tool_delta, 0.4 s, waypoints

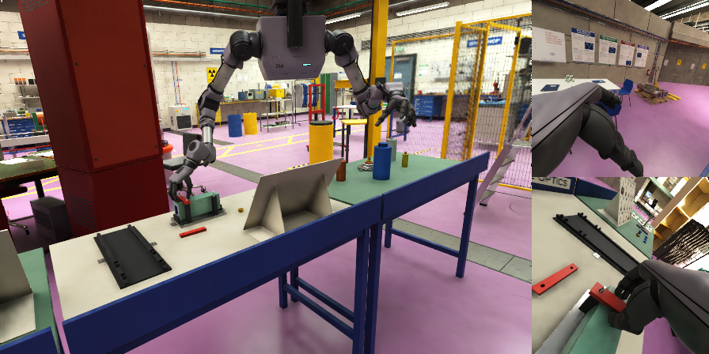R -384 456 1293, -1 100 -1, -76 -1 -65, 33, tips 15 22 124, 23 70 125, 5 71 126, -11 40 65, -27 38 58. L 436 142 1128, -58 66 -48, -44 24 87, 96, tips 15 12 123, 26 -105 124, 5 -106 125, -16 -106 122, -40 -102 103. Base. Camera 569, -1 28 96, 100 4 0

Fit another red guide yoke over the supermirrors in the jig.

R511502465500500486502t500498501i500501500m500501499r500500500l500499501 L500500500t500500500i500500500m500500500l500500500 B500500500
